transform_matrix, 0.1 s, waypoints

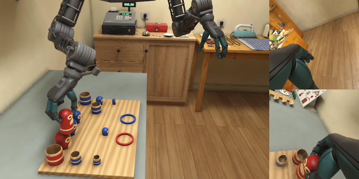R 460 -528 973, -1 1 -100, 22 -98 -2, 41, tips 15 17 124, 24 73 126, 6 73 125, -10 41 57. L 490 146 1104, 0 0 -100, -100 0 0, 96, tips 15 12 123, 21 -106 124, 4 -106 125, -13 -107 122. Base. Camera 1116 -647 1405, -75 47 -47, 52 85 1
right matrix: 0.975 0.221 -0.009 0.460 0.221 -0.975 0.014 -0.528 -0.006 -0.016 -1.000 0.973; gripper: 0.041; thumb: 0.015 0.017 0.124; index: 0.024 0.073 0.126; middle: 0.006 0.073 0.125; ring: -0.010 0.041 0.057
left matrix: 0.000 -1.000 0.000 0.490 -1.000 0.000 0.000 0.146 0.000 0.000 -1.000 1.104; gripper: 0.096; thumb: 0.015 0.012 0.123; index: 0.021 -0.106 0.124; middle: 0.004 -0.106 0.125; ring: -0.013 -0.107 0.122
base: 0.000 0.000 0.000

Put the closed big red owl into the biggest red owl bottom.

right matrix: 0.975 0.220 -0.007 0.488 0.220 -0.975 0.006 -0.575 -0.005 -0.007 -1.000 0.970; gripper: 0.027; thumb: 0.016 0.032 0.122; index: 0.023 0.067 0.124; middle: 0.006 0.065 0.123; ring: -0.011 0.042 0.056
